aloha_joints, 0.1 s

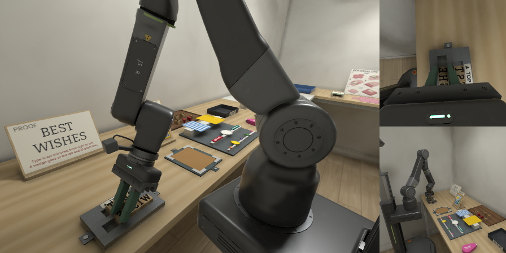R joints -37 42 116 76 28 45, 270 266 33, -10 49 -87, 98 19 0, 24. Torso joints 472. Base. Camera -80 370 380, 71 -60 -37, -64 -77 4
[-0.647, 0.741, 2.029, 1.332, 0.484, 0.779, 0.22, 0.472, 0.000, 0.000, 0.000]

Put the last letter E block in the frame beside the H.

[-0.649, 0.742, 2.029, 1.333, 0.483, 0.779, 0.36, 0.472, 0.000, 0.000, 0.000]
